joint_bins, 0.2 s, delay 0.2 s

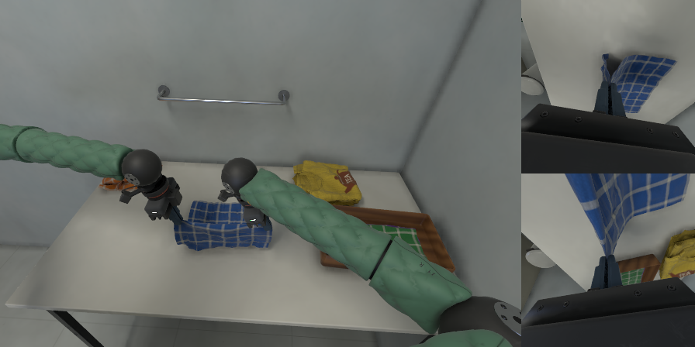R joints 74 37 -87 115 -120 103 -38, 706 -111 148, 22 -28 -94, 90 43 8, 3. L joints 70 51 -83 130 67 -81 14, 595 127 149, 15 -15 -98, 90 42 8, 3. Torso joints 709. Base. Camera 264 -315 745, 68 36 -64, 48 -88 2

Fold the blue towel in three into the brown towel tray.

144 132 124 131 139 124 130 12 138 124 134 129 136 120 131 14 128 128 128 128
